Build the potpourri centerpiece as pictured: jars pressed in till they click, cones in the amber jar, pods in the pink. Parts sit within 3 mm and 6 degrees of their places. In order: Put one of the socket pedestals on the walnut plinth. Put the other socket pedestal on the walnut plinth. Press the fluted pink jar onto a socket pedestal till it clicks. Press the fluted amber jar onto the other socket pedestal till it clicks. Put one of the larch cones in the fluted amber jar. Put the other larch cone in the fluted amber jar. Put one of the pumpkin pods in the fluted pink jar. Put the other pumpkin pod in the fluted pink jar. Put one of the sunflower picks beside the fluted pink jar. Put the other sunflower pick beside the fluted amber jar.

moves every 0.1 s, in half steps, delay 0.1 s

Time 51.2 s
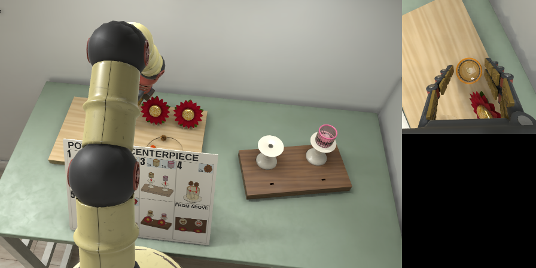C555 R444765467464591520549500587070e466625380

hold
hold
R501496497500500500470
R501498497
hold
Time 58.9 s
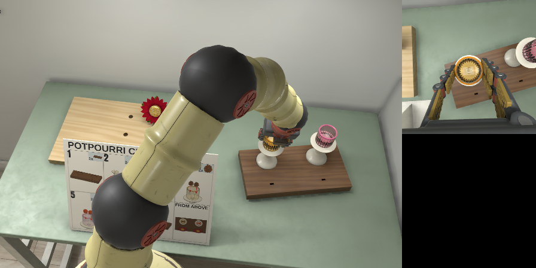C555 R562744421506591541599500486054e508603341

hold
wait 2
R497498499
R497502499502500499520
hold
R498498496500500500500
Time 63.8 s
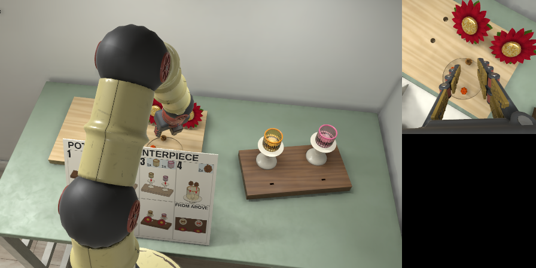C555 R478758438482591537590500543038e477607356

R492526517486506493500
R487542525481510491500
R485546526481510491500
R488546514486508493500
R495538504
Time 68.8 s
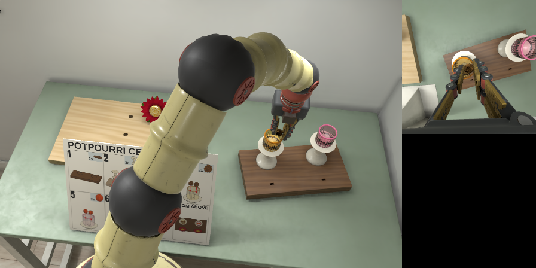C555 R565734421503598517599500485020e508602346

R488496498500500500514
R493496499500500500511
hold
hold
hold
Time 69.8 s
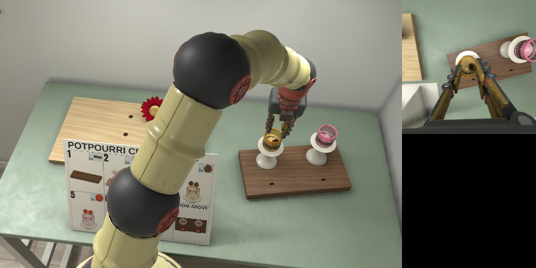C555 R561731421502598518600500490031e506601345

R426484499503464501500e477480497
R421492499503460503500
R422494501503460503500
R424496500505460502500
R421496499506460504500
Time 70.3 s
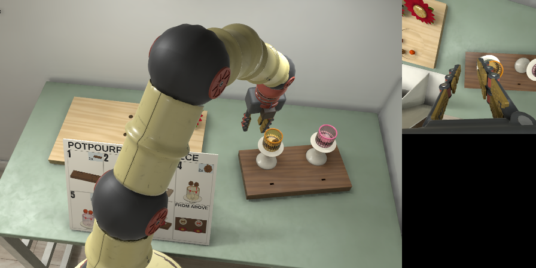C555 R543728422495598521598500522038e498595342

R420494497504460505500
R420496497504460505500
R424496500503460503500
R423500498503460503500
R426502499504460505500
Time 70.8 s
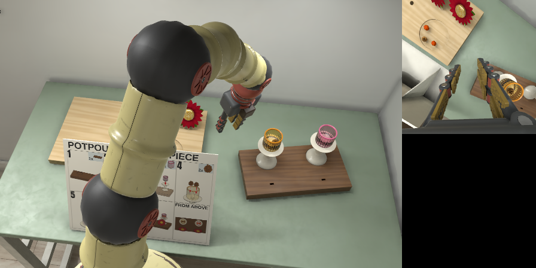C555 R524728422486597521584501554038e492592340

R425508498504460505500
R429514498504460505500
R430518500504460505500
R435522500502460506500
R436528497502460506500
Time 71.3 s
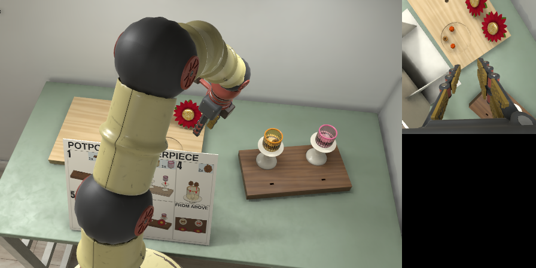C555 R506732422476596517560501580038e488593342

R440532497502462506500
R442536497502462506500
R445542498502460506500
R445548498502460506500
R447550499502462506500
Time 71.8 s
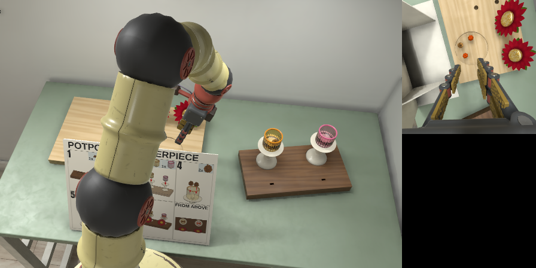C555 R491742422468594508529501596038e487597350

R448552496502462506500
R450554495502460506500
R455548496502464504500
R464538498502472504500
R477524497502482504500
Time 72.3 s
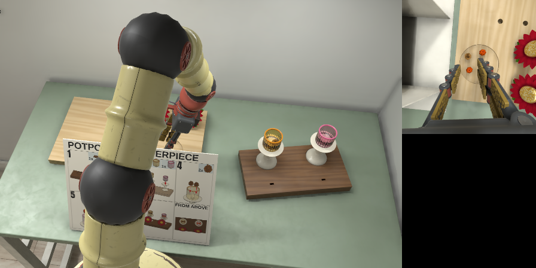C555 R479755422464593498497501600038e485606362

hold
hold
hold
R499496498
hold
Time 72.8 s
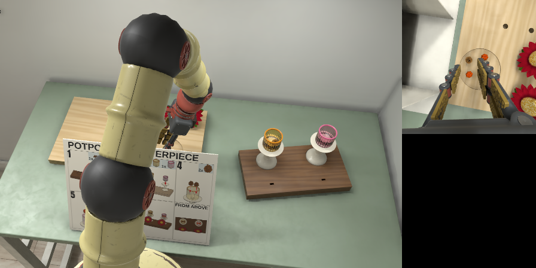C555 R477758422462593496491500600038e485609365

R497496499
hold
hold
hold
R488514497501500493500
R474530496503500486500
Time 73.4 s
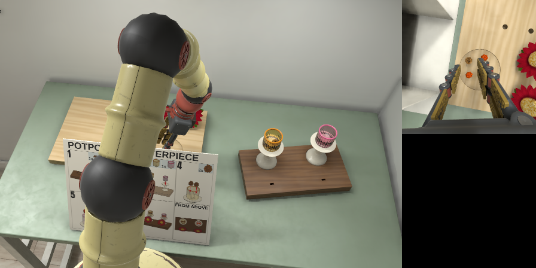C555 R476758422462593496491500600038e484609365

R466546493501500482500
R469548494502500484500
R482546493502500488500
R494536496
R503526497
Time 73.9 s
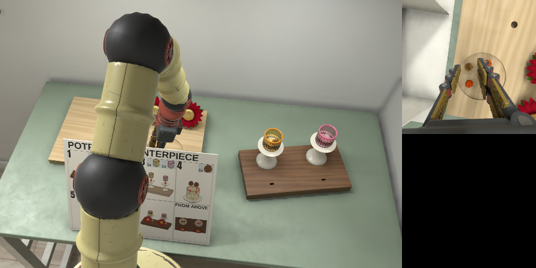C555 R470768421474596497491500600038e478612370

R503520497
R501510497
hold
hold
R501498497500500500475
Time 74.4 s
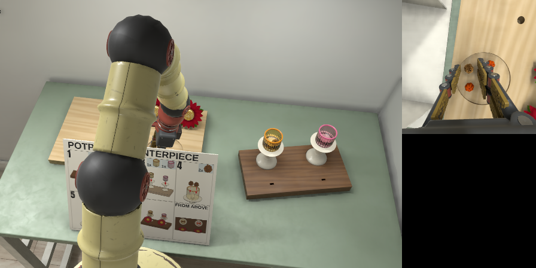C555 R470773421474597498491500600038e478615372

hold
hold
hold
hold
hold
hold
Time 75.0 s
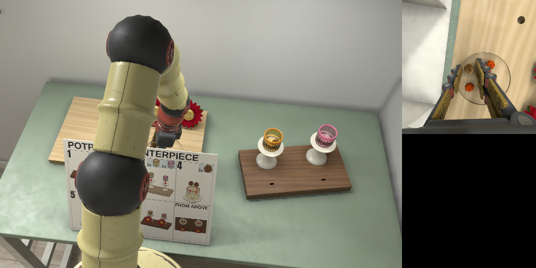C555 R470773421474597497491500600026e478615372

hold
R502492499
R504470498501502502492
R508446499501508502500
R523428499502518504500
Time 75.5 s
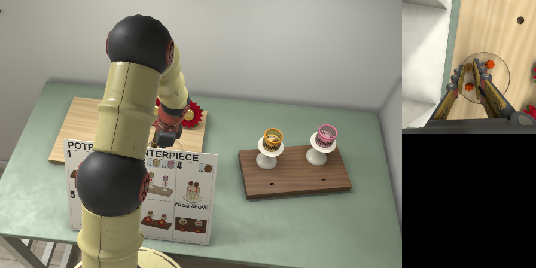C555 R470772421474597498492500600018e478614371

R536424498501528506500
R546424500501536508500
R548426501501538506500
R548428501502538506500
R548430499501538506504
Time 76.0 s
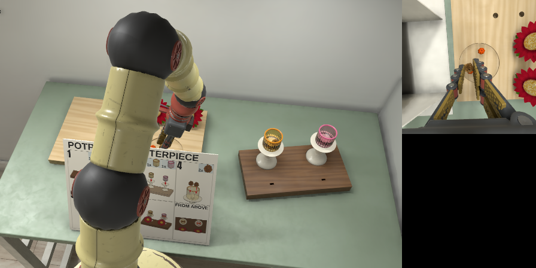C555 R479754421470595506516499599018e482603358

R548430499501538506500
R550432500502538506500
R552436499502538506500
R556444498502538506500
R561448500500538504500
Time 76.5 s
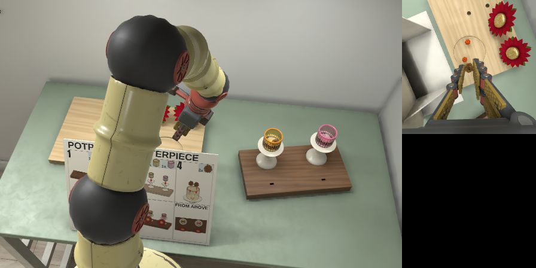C555 R491737421469593518548499588018e485594345

R563456499499538503500
R567464499501538502500
R571472498500538500500
R576480500500538500500
R581486500499538498500
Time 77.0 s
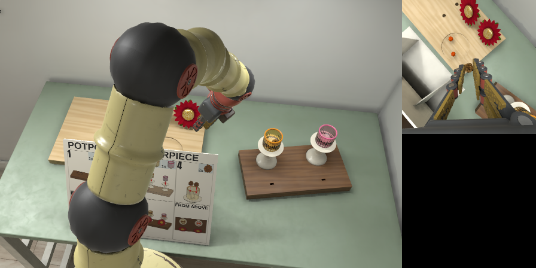C555 R508727422474592529574500567018e488591337

R582494499497540499500
R584496499497540497500
R584500497494538496500
R584500497494538496500
R584500497491538495500
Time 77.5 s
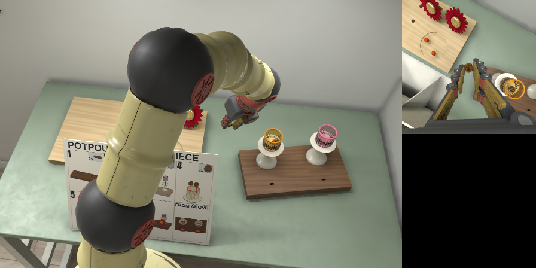C555 R529726422484593533592502539018e494592336

R582500497489538496500
R582500497488536497500
R577504497486536497500
R577504497483536496500
R573504497483534496500
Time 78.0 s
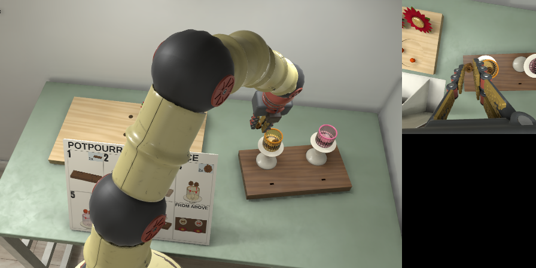C555 R551727421495596528600503507018e501595339

R559508496485528496500
R542514497489520496500
R523524497495512498500
R508528499
R498520496
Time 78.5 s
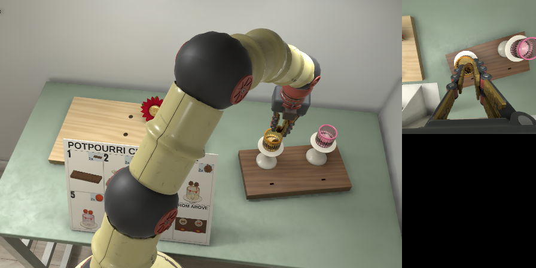C555 R565731421502598517599501485018e507601345

hold
hold
R497496499
hold
R494498501
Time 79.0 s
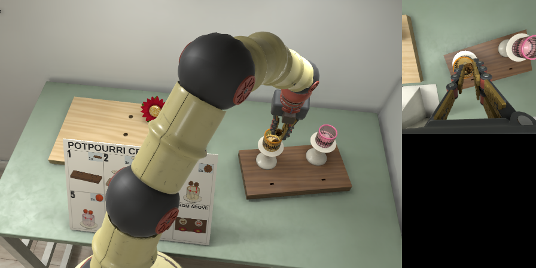C555 R565733421502598517599501485018e508602346

R485496500
R477496501
R473494503
R477496503499500498514
R487496501500500500513
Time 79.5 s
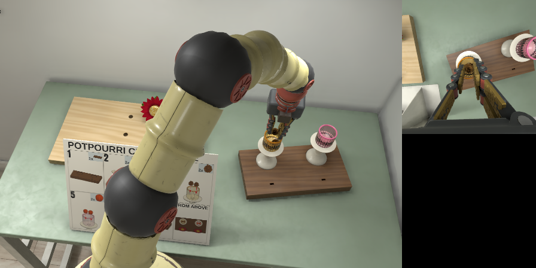C555 R561734422502598517599500485018e506601346

R495498498500500500500
hold
hold
hold
R488486498500498500507
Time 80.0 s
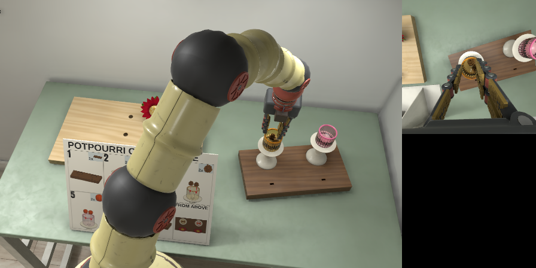C555 R560734422503598517599500485031e505601346

R474470500500496500500
R446462501502490499500
R416468503502484499500
R393482505503480501500
R387490505503480501500
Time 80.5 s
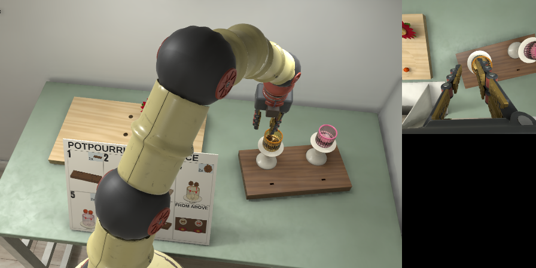C555 R551728423502598518600500491036e499596343

R387494505503480501500
R387494505503480501500
R386498503503480503500
R386502503503480503500
R389508504503478503500
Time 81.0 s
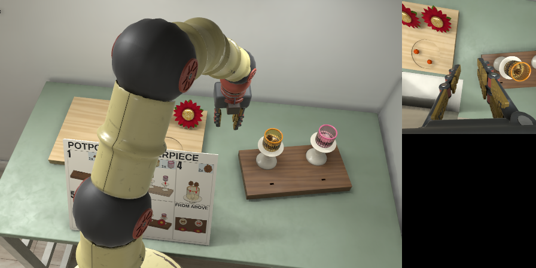C555 R522727424499598520600500508038e486591340

R389516506503478501500
R393532505503478503500
R398542505503478503500
R406554504503478503500
R412564503503478503500
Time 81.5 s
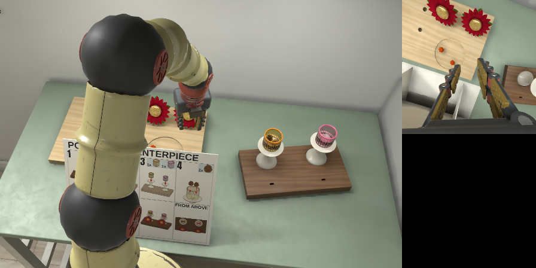C555 R495734426494597522596500527038e477591341

R418574503503478503500
R425578502503480503500
R435572502503482503500
R448558501503486503500
R467536499503490503500
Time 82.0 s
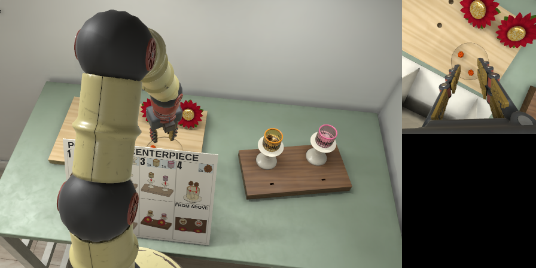C555 R475752427489597522590500544038e472599353

R484514498
hold
hold
R504498498500500500500
hold
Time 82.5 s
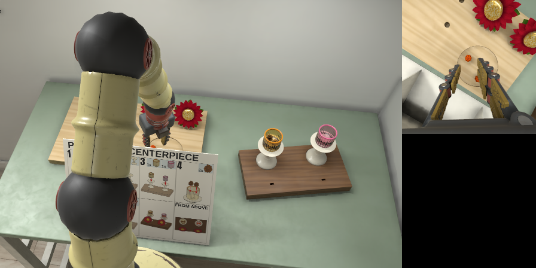C555 R470757427488597523588500548038e471602356

R502498499
R501500502
R492522512
R483548522
R482564523
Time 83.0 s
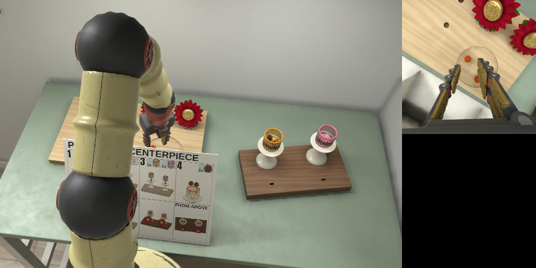C555 R470759429488597523588500548038e471603358

R489560516
R495546504
R500532496
R503514497
hold
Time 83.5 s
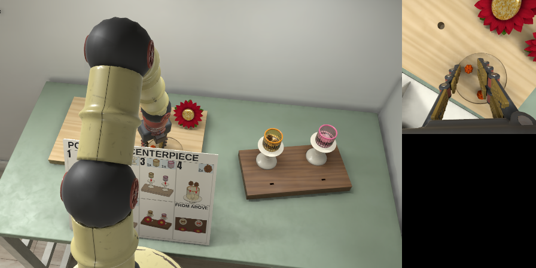C555 R467773432488597522588500548038e470613367

hold
R501498497500500500475
hold
hold
hold
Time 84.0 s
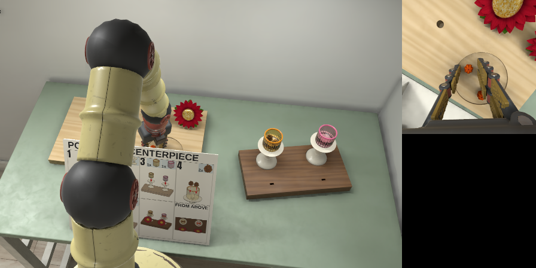C555 R467773432488597523588500548038e470614368

hold
hold
hold
hold
R502492499
